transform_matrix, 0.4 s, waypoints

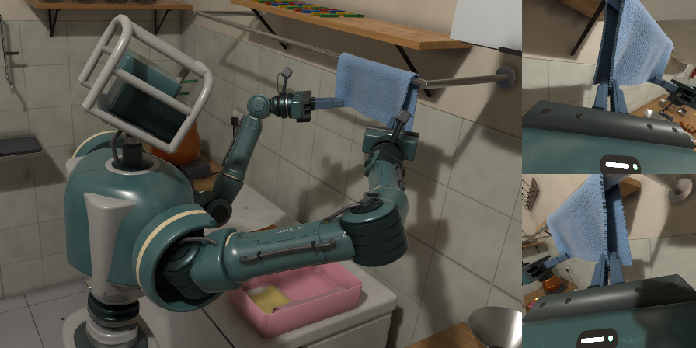R 615 -101 577, 75 63 18, 64 -77 1, 6. L 619 104 571, 75 -64 17, -65 -76 0, 6. Base. Camera -292 -929 927, 51 77 -39, 85 -53 8
right matrix: -0.140 0.643 0.753 0.615 -0.106 -0.766 0.634 -0.101 0.984 0.009 0.176 0.577; gripper: 0.006
left matrix: -0.127 -0.645 0.753 0.619 0.112 -0.764 -0.635 0.104 0.986 0.004 0.170 0.571; gripper: 0.006
base: 0.000 0.000 0.000

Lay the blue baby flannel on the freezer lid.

right matrix: -0.141 0.643 0.753 0.615 -0.106 -0.766 0.634 -0.101 0.984 0.010 0.176 0.577; gripper: 0.003
left matrix: -0.128 -0.646 0.753 0.619 0.113 -0.764 -0.636 0.104 0.985 0.003 0.171 0.571; gripper: 0.007
